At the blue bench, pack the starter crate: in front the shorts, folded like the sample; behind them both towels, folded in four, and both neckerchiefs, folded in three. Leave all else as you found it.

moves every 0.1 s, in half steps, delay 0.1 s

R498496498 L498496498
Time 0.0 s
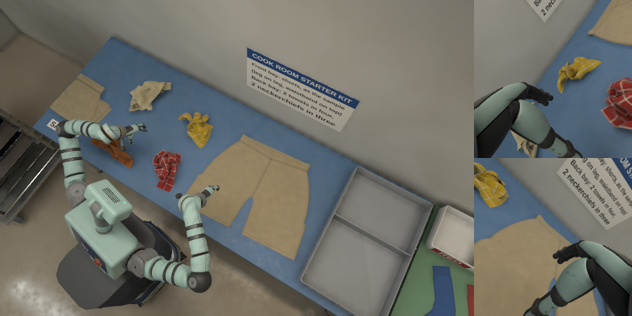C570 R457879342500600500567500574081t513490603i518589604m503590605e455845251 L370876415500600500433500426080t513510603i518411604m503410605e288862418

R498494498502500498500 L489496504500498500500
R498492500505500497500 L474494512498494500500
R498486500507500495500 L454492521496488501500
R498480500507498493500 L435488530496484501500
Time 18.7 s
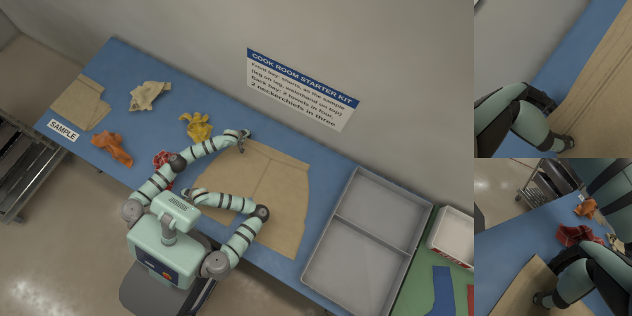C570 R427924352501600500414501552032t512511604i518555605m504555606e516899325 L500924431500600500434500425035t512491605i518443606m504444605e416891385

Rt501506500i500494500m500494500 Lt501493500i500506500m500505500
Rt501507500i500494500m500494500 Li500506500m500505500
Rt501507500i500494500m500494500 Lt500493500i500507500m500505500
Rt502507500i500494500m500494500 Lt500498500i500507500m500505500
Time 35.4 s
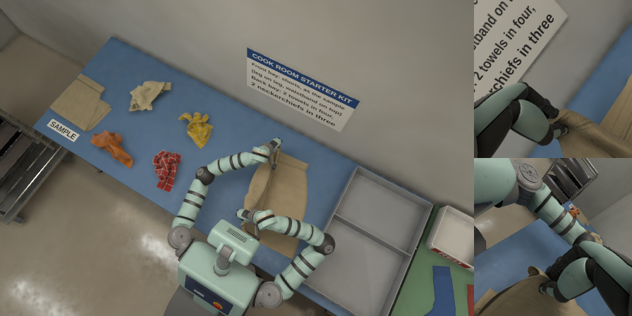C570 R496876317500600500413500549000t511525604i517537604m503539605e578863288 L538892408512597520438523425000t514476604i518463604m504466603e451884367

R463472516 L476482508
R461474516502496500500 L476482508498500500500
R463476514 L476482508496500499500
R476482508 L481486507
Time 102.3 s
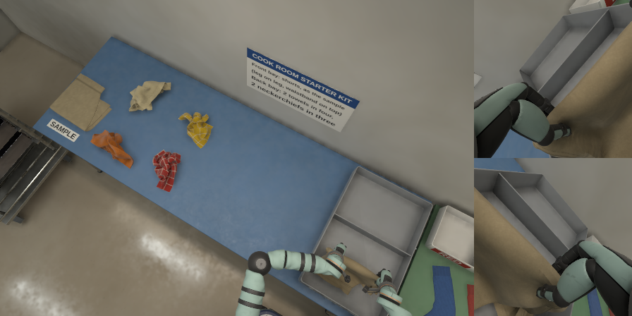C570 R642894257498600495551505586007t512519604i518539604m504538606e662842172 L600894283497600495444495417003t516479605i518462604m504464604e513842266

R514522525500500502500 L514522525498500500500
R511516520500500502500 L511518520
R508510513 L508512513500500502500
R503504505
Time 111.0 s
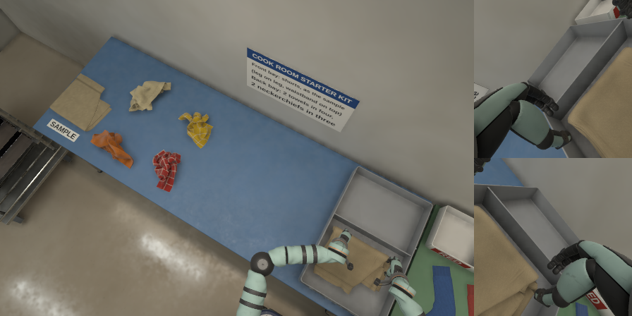C570 R648880263500600499541501591036t513515604i517563606m504563605e662838170 L601880291500600499437499422035t512485604i518437605m503437605e511837266

R470462431500488500500 L446462445500508500500
R471464429500490500500 L444464445500508500500
R475470439500492500500 L451470452500508500500
R481478454500494500500 L463478464
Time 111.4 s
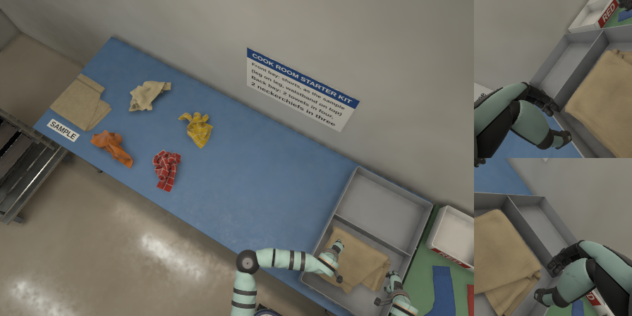C570 R642873248501600500534499594036t513515604i517563606m504563605e667833158 L589873279501600501433501426035t512485604i518437605m503437605e498832267

R490488476 L481490481
R497496493498498502500
R498498500
hold
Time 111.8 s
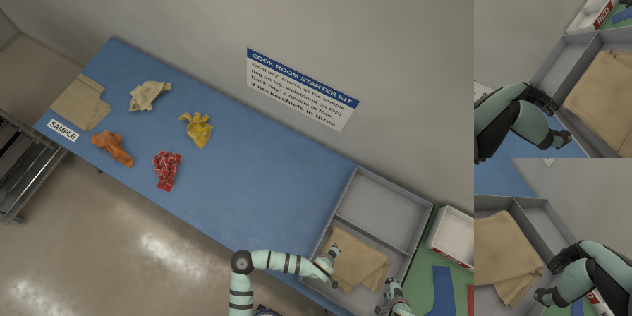C570 R641872245500600500533500595036t513515604i517563606m504563605e668832156 L587872277500600500432500426035t512485604i518437605m503437605e496831267

L498496498500502500500
hold
hold
R498496498
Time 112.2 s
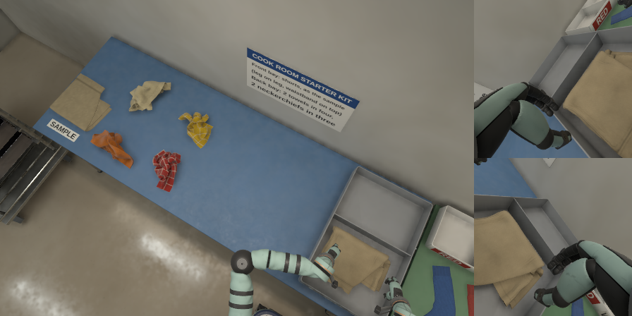C570 R641872245500600500533500595036t513515604i517563606m504563605e668832156 L587872277500600500432500427035t512485604i518437605m503437605e496831267

hold
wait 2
R501510508502502498500t500505500i501494500m500494500 L507510505500498498500t500495500i500505500m500506500
R503526521502504498500t500511500i501488500m500489500 L516526515502496498500t500489500i500511500m500512500
R509542536504506499500t500511500i500487500m500488500 L527542524504496499500t500489500i500512500m500512500
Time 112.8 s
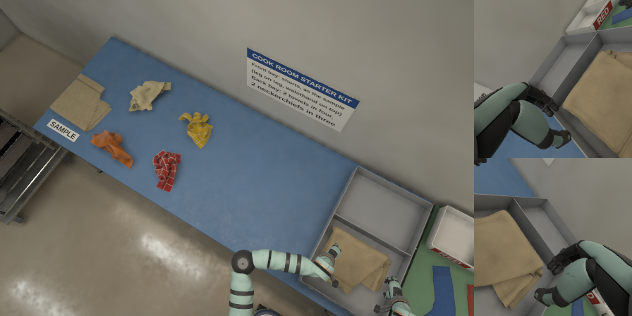C570 R641874246501600501533499594031t513517604i518560606m504561605e667832157 L588874278501600500432501426031t512483604i518439605m503439606e497832267

R511552544505508497500t500511500i500493500m500489500 L534552530505494497500t500489500i500511500
R511554544505508497500t500504500i500494499m500494499 L535554532505494495500t500497500i500506500m500506500
R512552540507508497500t500503500 L532552529505494495500t500497500i500504500
R510548538507508497500t499500500i500498500m500499500 L528550527507494497500t500498499i500503499m500502499
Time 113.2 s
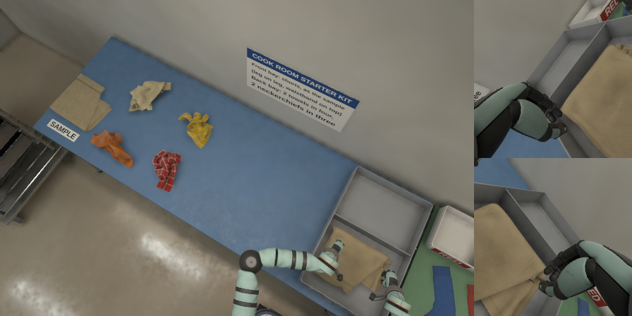C570 R645887258502600504539496592008t513528604i518549605m504549605e665841166 L597887286503600503436504423009t512473604i518451606m503451606e505841268

R509548536507508497500t501508497i499494498m500497499e485530532 L527546524507494497500t501487496i499509497m500504498e533530495
R509546532507508497500t500502500i500499500m500499500 L525544522507494495500t500498500i500501500m500501500
R509542530507510497500t501505499i500496499m500499500 L523542522507492495500t501492498i500505498m500503499
R508540526507510497500t501513495i500492496m500496498 L519540519505492495500t502487494i500509496m500505498
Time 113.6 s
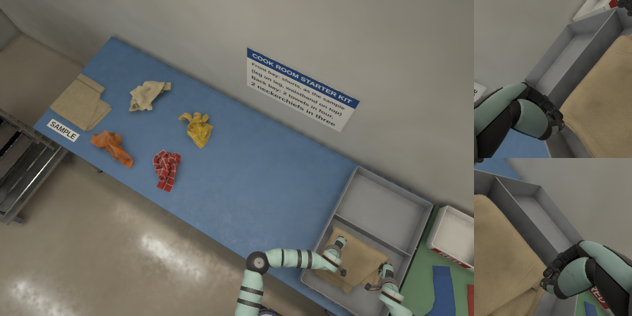C570 R647897264504600507544492589002t513532603i518546605m504547605e663846170 L602897291504600507439508421000t513467603i517455604m503453605e510846267

R506536523507508497500t500499500i500501500m500501500 L518536517505494495500t500503501i500497501m500499500
R507534519507508497500t499497502i500504502 L514534514505494497500t500505502
R506530515507508497500i500504502 L510532512505494497500i500496501
R504528511m500501501 L509528509505496497500m500498501
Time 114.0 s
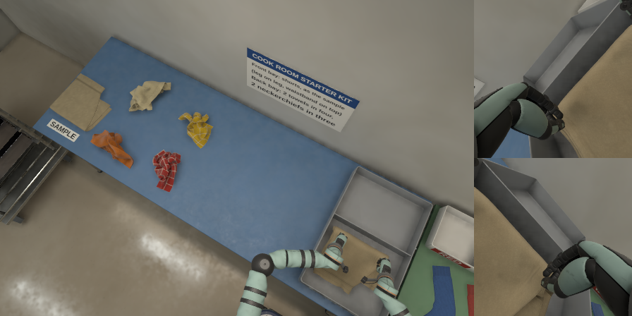C570 R649906270507599511551487585003t512532604i518547606m504547605e659854175 L607906296507599511444513418002t513468604i518453605m503453605e516854265

R503526509t500499500 L507528507i500499500
R505526507 L503526507
R503524507 L501522504
R503520505 L501520506
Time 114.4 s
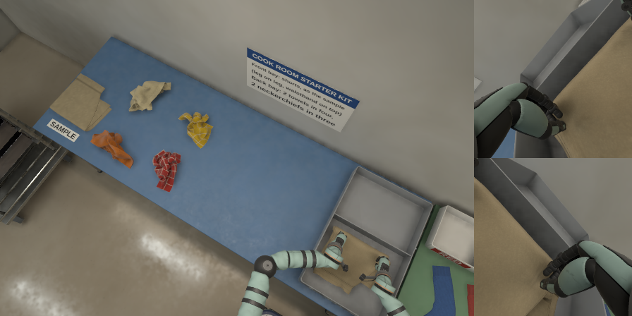C570 R650912272507599511551486585004t512531604i518548606m504548605e658857177 L608912297507599512445514418004t513469604i518452605m503452605e518857264

R503518505 L503518507
R503514507 L503514507
R505510507 L503510509
R505508509 L505508509
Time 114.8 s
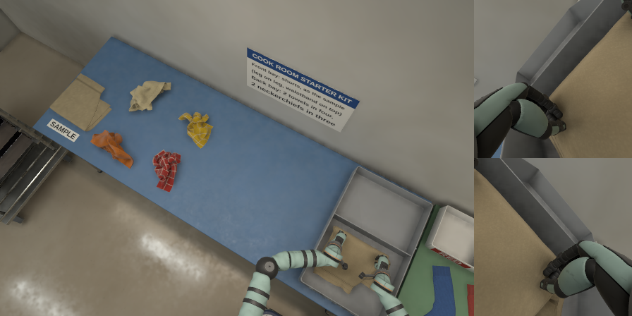C570 R651916274507599512551486585004t512531604i518548606m504548605e656860178 L609917299507599512445514418004t513469604i518452605m503452605e520860263

R504508511 L507508509
R506506511 L506506511
R506506511 L504504513
R506504511 L506504511
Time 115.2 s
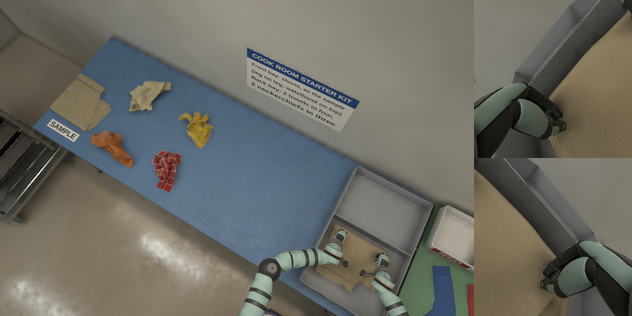C570 R653919277507599512551486585004t512531604i518548606m504548605e655861180 L611919302507599512445514418004t513469604i518452605m503452605e523861261

R506502511 L507504509
R506502511 L506502511
R504502511 L506502511
R506500511 L504500511
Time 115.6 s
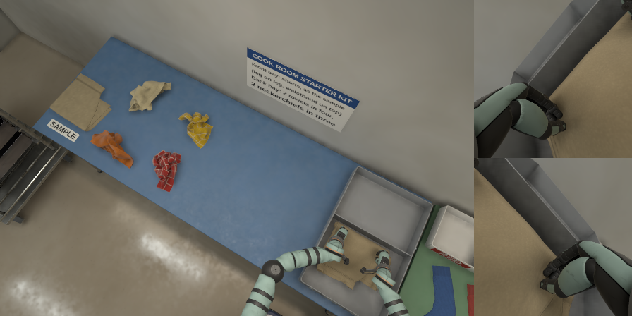C570 R655920280507599512551486585004t512531604i518547606m504548605e652862182 L613920305507599512445514418004t513469604i518453605m503452605e526862260

R506500511 L504500511
R503500509 L505500509
R503500505 L503498505
Rm500501500 L500498502i500499501
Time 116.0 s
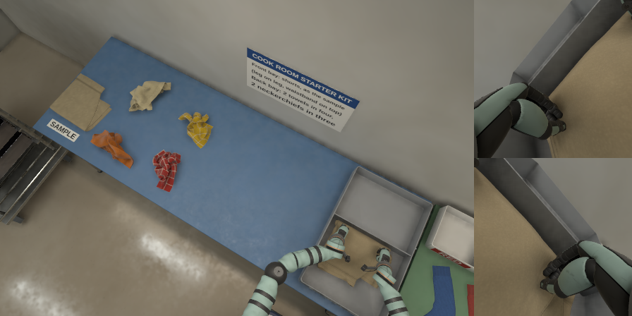C570 R656921282507599512551486585004t512531604i518547605m504547605e650863184 L614921307507599512445514418004t513469604i518453605m503453605e529863258

R500498500i499501499
hold
hold
R498492498t501497500i500505500m500504500 L498492498t500502500i500496500m500496500
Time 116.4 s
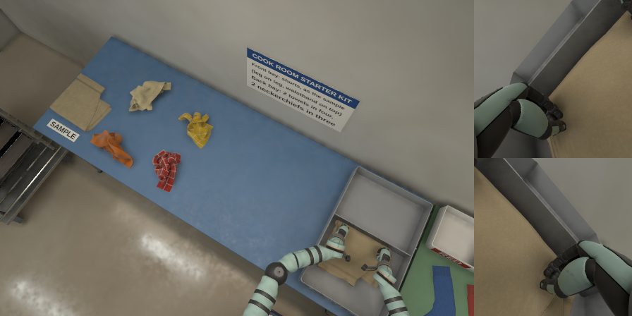C570 R656921282507599512551486585005t512530604i517548604m504548605e650863185 L614921308507599512445514418004t513469604i518453606m503453605e529863258

R498482498t501490500i500512500m500511500 L498484498t499509500i500489500m500489500
R496472497498500502500t501482500i500519500m500516500 L499472496498500502500t500517500i500481499m500483500
R497464495t500485500i500514500m500512500e504478503 L497464493t500514500i500479498m500487500e501478506
R495460491t499492500i500506501e506474501 L493460491498500502500i500489499m500493500e497476508
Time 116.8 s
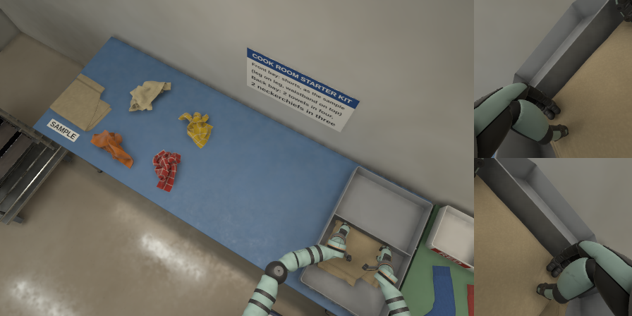C570 R656917282506599511551488585029t513519605i517561605m503560605e651861185 L614917307507599511445513418027t512480605i518440605m503440605e529861258

R494460489498500502500t499499500 L493458491t500503500i500499500e495480507
R493456491 L491458491498500502500i500504501e495480505
R491458491496500501500t500501500 L491460491498502502500
R492456487496496501500i501499500 L490456488496504501500
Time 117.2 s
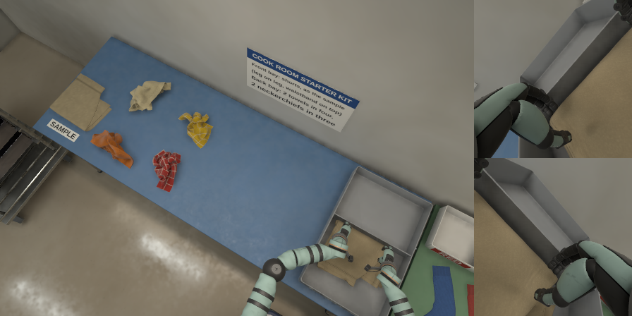C570 R655908281506599510551489585036t513515605i517564605m503563605e653856183 L613908306506599510444511418036t512485605i518435605m503437605e527856261

R491456480496492501500 L484456483496504501500
R488454474496492501500 L479454479498506502500
R485452469496492501500 L476452474497506504500
R484452463496492501500 L472452469495506503500
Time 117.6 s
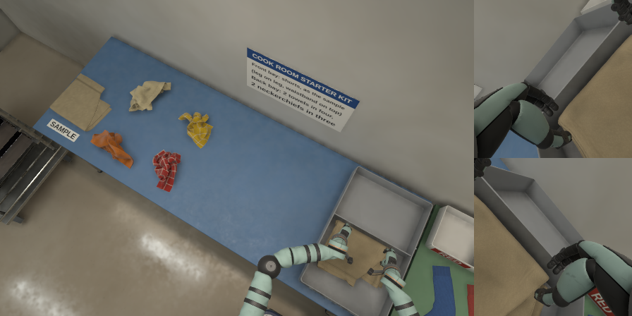C570 R653899276504600507547492588036t513515604i518563605m503563605e656850180 L610899302505600507441509420036t512485605i518436605m503437605e521851263

R482452457495492503500 L469452465495506503500
R479448450495492503500 L464450460495506503500
R478448446496492501500 L460448457495506503500
R475448441496492501500 L455446452495506503500e456462507
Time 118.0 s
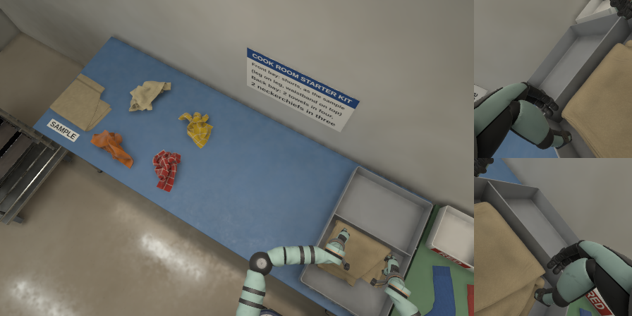C570 R649887265503600504540495591036t513515604i518563605m503563605e663842171 L602888293503600504437505423036t512485605i518436605m503437605e510843267

R473446437495492503500 L453446450496506501500e455460505
R474444433495492503500 L450446448495506503500
R472446433495492503500 L450446446495506503500
R476454444496494501500 L459454453495506503500
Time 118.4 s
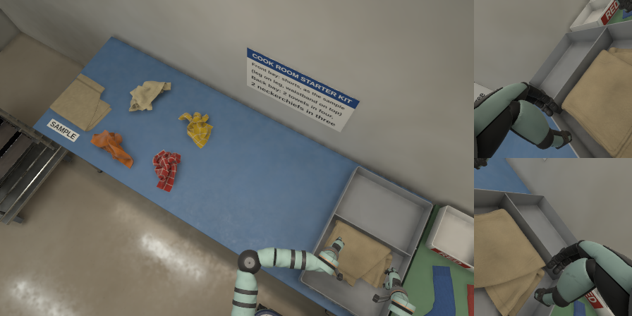C570 R643876251501600502535498594036t513515604i518563605m503563605e667834160 L591876282501600502433502426036t512485605i518436605m503437605e500834267

R482466457496496501500 L469466467
R491482478 L482482483498502502500
R497492493498498502500
hold
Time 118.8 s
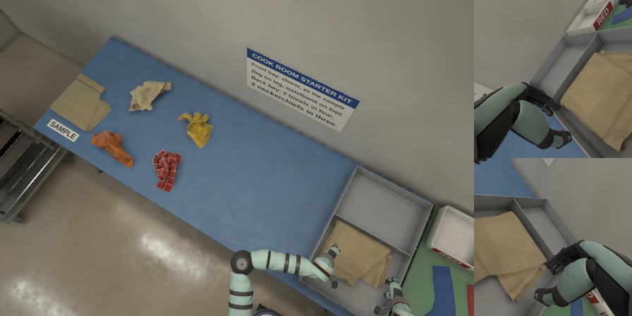C570 R641872245501600500533500594036t513515604i518563605m503563605e668831156 L587872277500600500432501427036t512485605i518436605m503437605e496831267

R498498500500500500500
hold
hold
R498496498
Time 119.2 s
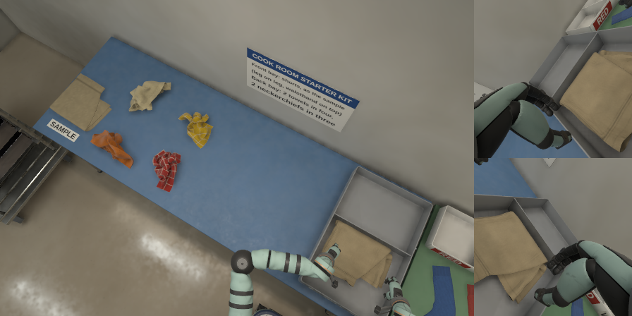C570 R641872245500600500533500595036t513515604i518563605m503563605e667831156 L587872277500600500432500427036t512485605i518436605m503437605e496831267

L498498498
R500498500 L500498498
R500498500 L502498500
hold
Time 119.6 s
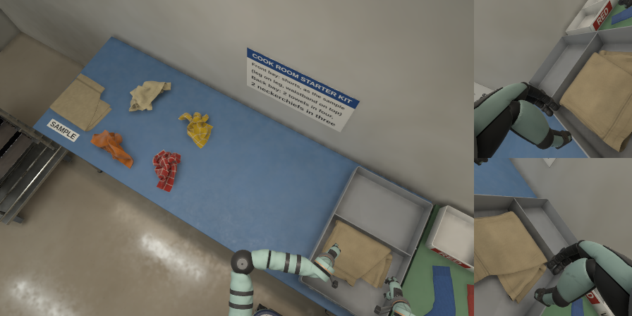C570 R641872245500600500533500595036t513515604i518563605m503563605e667831156 L587872278500600500432500427036t512485605i518436605m503437605e496831267

hold
L498498498
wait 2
B500503500
B500507500
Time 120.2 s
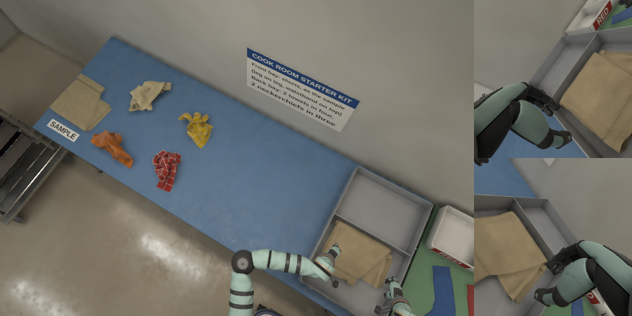C570 R641872245500600500533500595036t513515604i518563605m503563605e667831156 L588872278500600500432500427036t512485605i518436605m503437605e496831267

B500511500
B500515499
B500519499
B500522500
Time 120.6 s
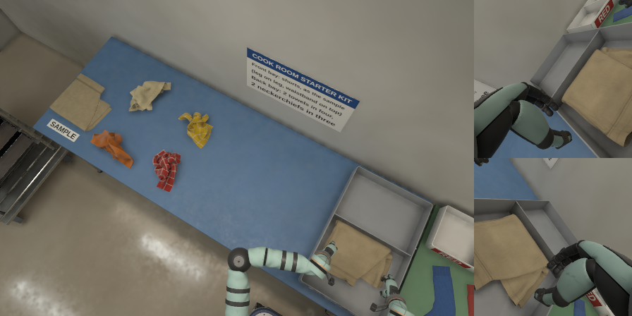C570 R637872248500600500533500594036t513515604i518563605m503563605e664831158 L583872280500600500432500427036t512485605i518436605m503437605e492831269

B500526500
B500530499
B499533499
B499536499
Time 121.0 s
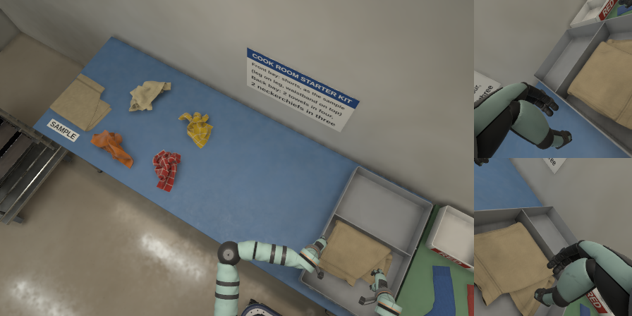C570 R627872254500600500533500594036t513515604i518563605m503563605e654831164 L573872286500600500432500427036t512485605i518436605m503437605e483831275

B500540499
B500543499
B500546499
B500549499
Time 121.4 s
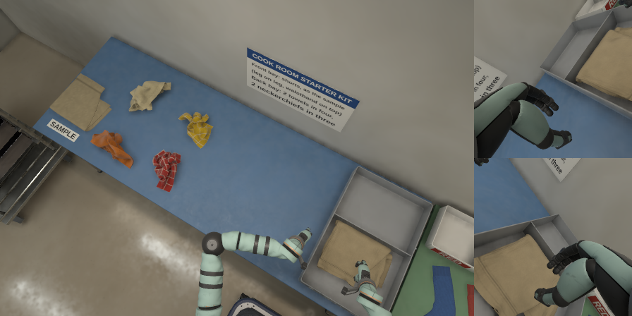C570 R611872262500600500533500594036t513515604i518563605m503563605e639831172 L557872295500600500431500427036t512485605i518436605m503437605e468831284

B500552498
B499555498
B499558499
B500560499
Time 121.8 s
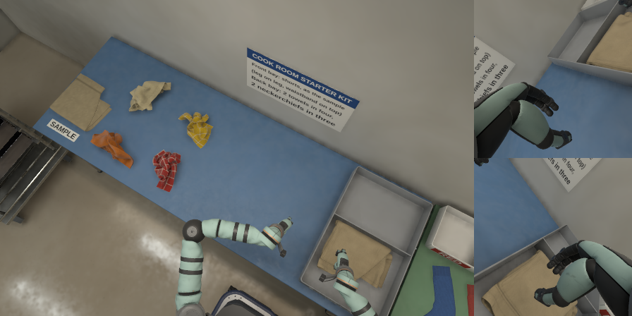C570 R588872275500600500534500594036t513515604i518563605m503563605e613831186 L535872308500600500431500428036t512485605i518436605m503437605e443831299

B500561498
B499564498
B499566498
B500568498
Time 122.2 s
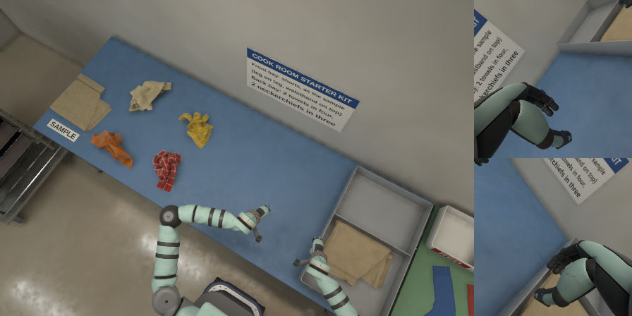C570 R564872289500600500534500594036t513515604i518563605m503563605e589831199 L511872322500600500431500428036t512485605i518436605m503437605e420831313

B500569499
B500570499
B499572498
B499573498
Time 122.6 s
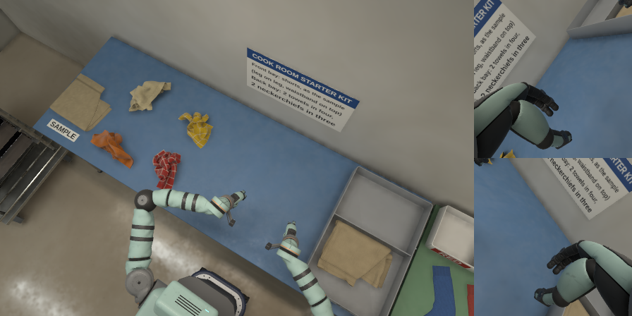C570 R538872305500600500535500594036t513515604i518563605m503563605e562831215 L485872338500600500430500428036t512485605i518436605m503437605e393831329

B500574498
B500574498
B499574498
B499575498
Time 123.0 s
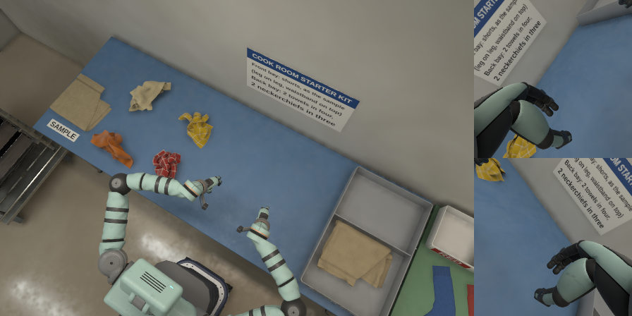C570 R510872321500600500535500594036t513515604i518563605m503563605e534831231 L457872355500600500430500429036t512485605i518436605m503437605e366831347

R498496498 B500575498
B500574498
B500573498
B499573498
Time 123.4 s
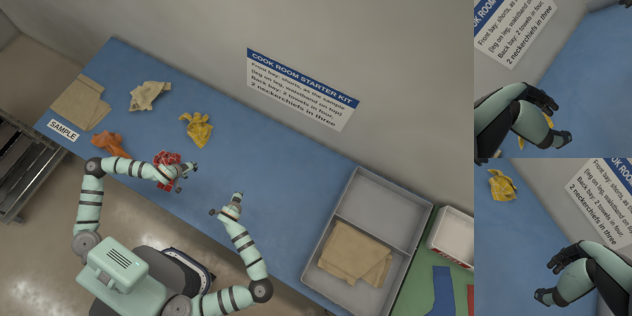C570 R482872338500600500536500593036t513515604i518563605m503563605e506831248 L430872372500600500429500429036t512485605i518436605m503437605e338831364

B499573498
B500572498
B500570498
B499568499
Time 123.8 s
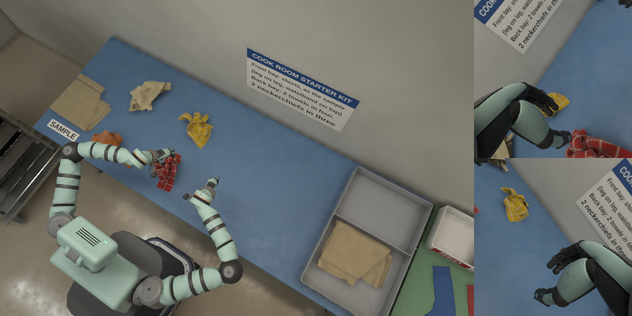C570 R459872352500600500536500593036t513515604i518563605m503563605e485831260 L406872386500600500429500430036t512485605i518436605m503437605e318831377

B499567499
B500566498
B500564498
B499561498
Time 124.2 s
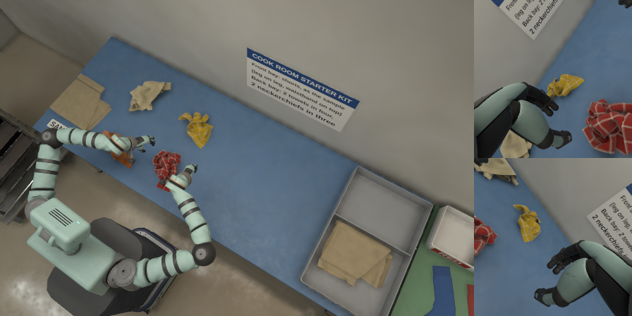C570 R434872367500600500537500593036t513515604i518563605m503563605e459831275 L382872401500600500429500430036t512485605i518436605m503437605e294831393

B499559498
B500556499
B500554499
B500551499
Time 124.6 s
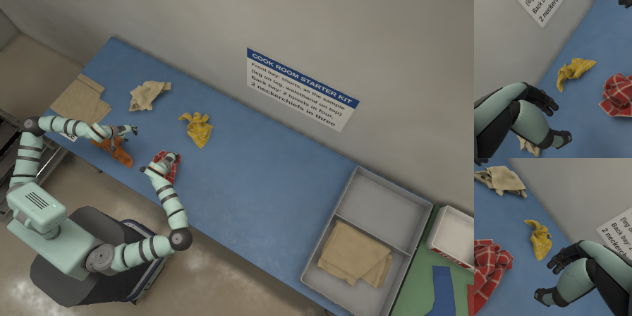C570 R413872380500600500537500593036t513515604i518563605m503563605e437831288 L360872415500600500428500430036t512485605i518436605m503437605e272831407

B500548499
B500546499
B499543498
B499539499
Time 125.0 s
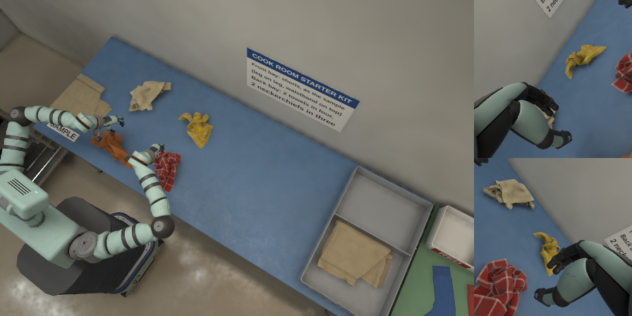C570 R393872393500600500538500593036t513515604i518563605m503563605e415831302 L341872428500600500428500431036t512485605i518436605m503437605e250831422

B500535499
B500532499
B500529499
B500525500
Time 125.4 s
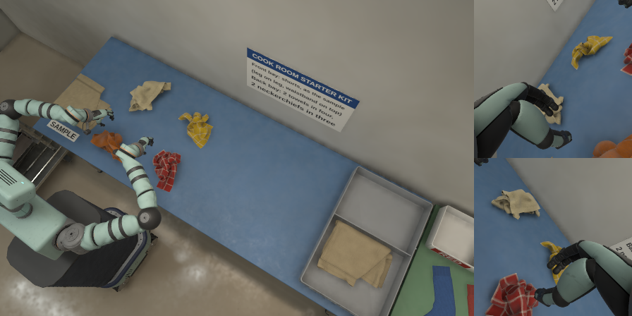C570 R381872400500600500538500593036t513515604i518563605m503563605e403831310 L330872435500600500428500431036t512485605i518436605m503437605e238831430

B500521500
B500517499
B500514499
B500510500
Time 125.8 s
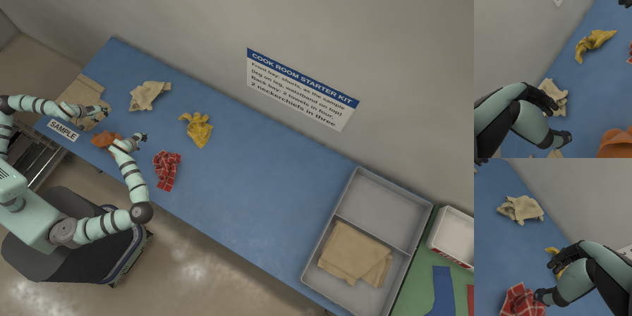C570 R375872404501600500538500592036t513515604i518563605m503563605e397831313 L323872439500600500428500431036t512485605i518436605m503437605e233831433

B500506500
hold
hold
hold
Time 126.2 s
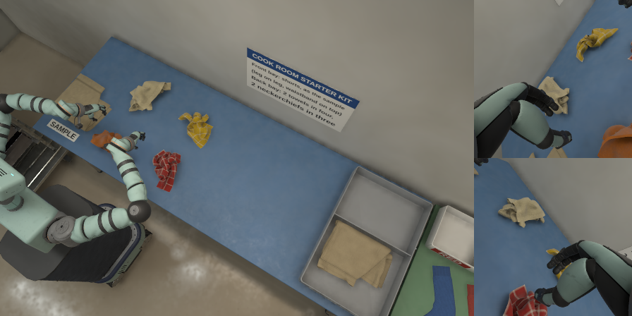C570 R373872405500600500538500592036t513515604i518563605m503563605e395831315 L322872441500600500428500431036t512485605i518436605m503437605e230831435

R491504495500506500500t500498500i500502500m500502500 L498500500498498502500t500506500i500494500m500494500
R477514494500512500500 L493506503495496503500t500507500i500492500m500492500
R465524492500518500500 L491512507491492507500
R459532490500524500500 L491516507489490508500i500497500
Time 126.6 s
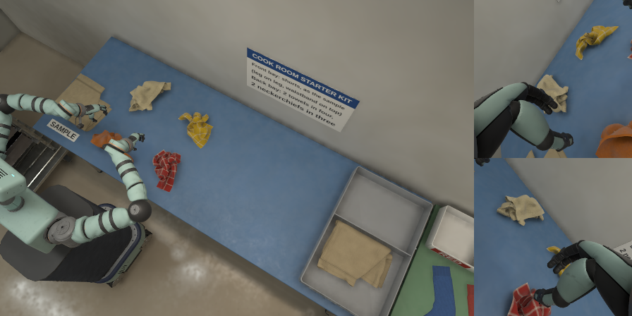C570 R370876404500600500546500589039t513514604i518565605m503565605e394832317 L321874441497600496430495429048t512491605i518430605m503430605e231831435

R459534488500526500500 L493518505489490508500
R459536488500526500500 L493520505488490510500
R461538490500526500500 L493520505488490510500
R465540490500526500500 L495522503489490508500
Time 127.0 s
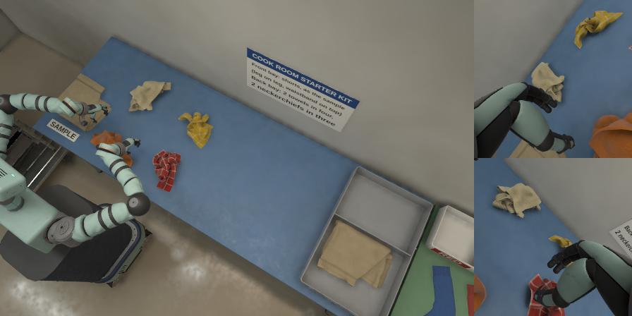C570 R362883402500600500561500580039t513514604i518565605m503565605e393832322 L320879442491599487436485425050t512492605i518429605m503429605e233832435

R467542491500526500500 L496524501489488508500
R471542491500526500500 L496526501488488510500
R473544492500526500500 L496526501488490510500
R475544492500526500500 L498526500489492508500
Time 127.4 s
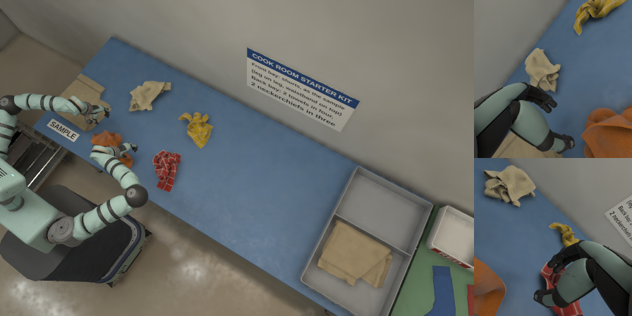C570 R355893400500600500575500566039t513514604i518565605m503565605e389834330 L319885443486596477444473422050t512492605i518429605m503429605e236833435

R477546494498524498500 L497530495491494509500
R479548495496522497500 L493532491491494507500
R481550495496522497500 L494534489491494507500
R485550494496522497500 L494534487491496507500
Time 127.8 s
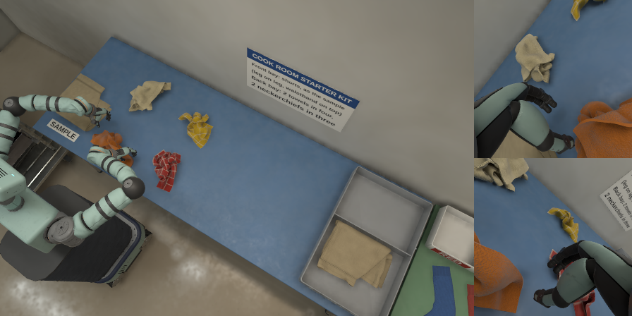C570 R351905399501600498586500551039t513514604i518565605m503565605e384837340 L318892442481593469450464422050t512492605i518429605m503429605e239836435

R488540496496516499500 L494528487493498505500
R492528497496512499500 L496520489495498505500
R496514497 L497508493
hold
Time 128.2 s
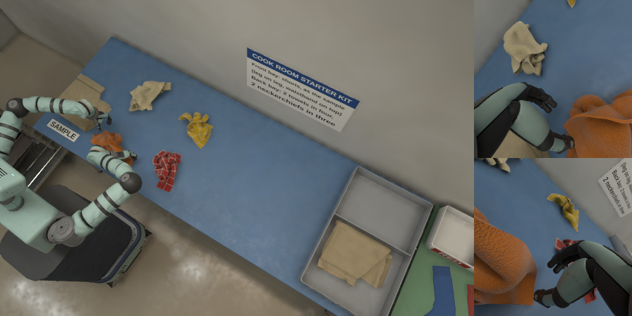C570 R349913399502600495591500541039t513514604i518565605m503565605e379841346 L317898439478590464453457423050t512492605i518429605m503429605e241839435

hold
hold
R498496498
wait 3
R502502498t500496500i500504500m500504500 L500500498498500502500
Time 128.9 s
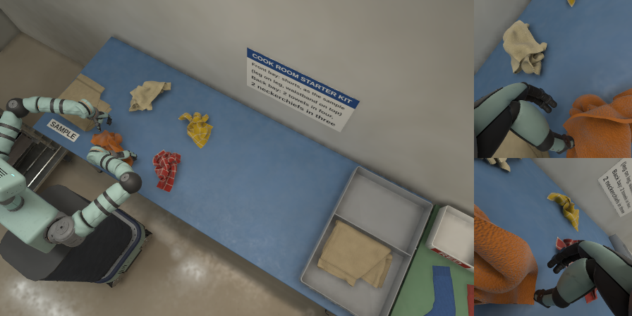C570 R349913399502600495591500541039t513514604i518565605m503565605e379841347 L317898439478591464453458423050t512492605i518429605m503429605e241839435

R504506499 L501504496495500503500
R506512499500500502500t500496500 L501508494491500505500
R506516499 L501510492489500506500
R504516499 L499512492491500507500
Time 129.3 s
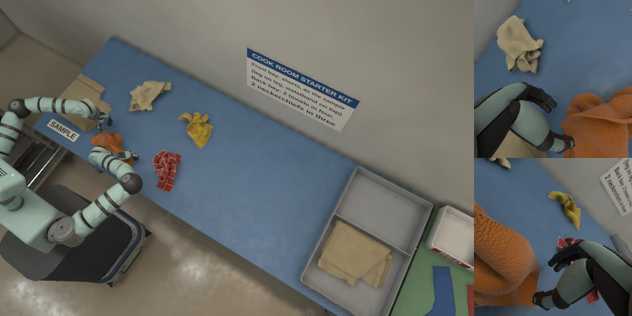C570 R350916399501600495591501541046t512510604i518569605m503569605e379843346 L317900439475588459454452425050t512492605i518429605m503429605e242840434

R502516498500500502500 L497514491491500505500
R500514498 L495514491
R500512498 L496514489498500502500
R498512498 L494514487
